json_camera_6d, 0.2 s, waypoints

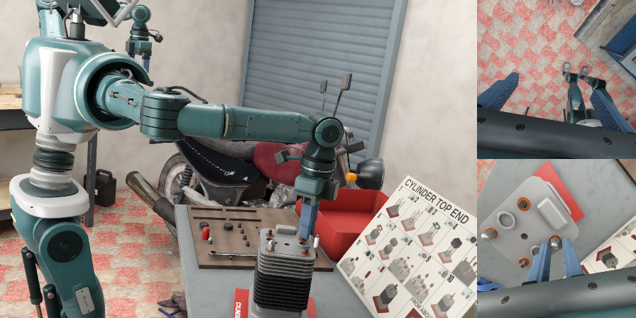R 138 144 1029, -12 96 26, 45 -18 87, 19. L -358 -299 1807, -11 96 26, 56 28 -78, 110. Base. Camera 592, 12 -96 -26
{"right": {"position": [0.138, 0.144, 1.029], "rotation": [-0.885, -0.220, 0.410, 0.450, -0.184, 0.874], "gripper": 0.019}, "left": {"position": [-0.358, -0.299, 1.807], "rotation": [0.819, -0.056, 0.571, 0.562, 0.277, -0.779], "gripper": 0.110}, "base": [0.000, 0.000, 0.000]}

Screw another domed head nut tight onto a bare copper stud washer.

{"right": {"position": [0.139, 0.143, 1.031], "rotation": [-0.994, -0.102, -0.047, -0.018, -0.261, 0.965], "gripper": 0.019}, "left": {"position": [-0.358, -0.299, 1.806], "rotation": [0.819, -0.056, 0.571, 0.562, 0.277, -0.779], "gripper": 0.110}, "base": [0.000, 0.000, 0.000]}
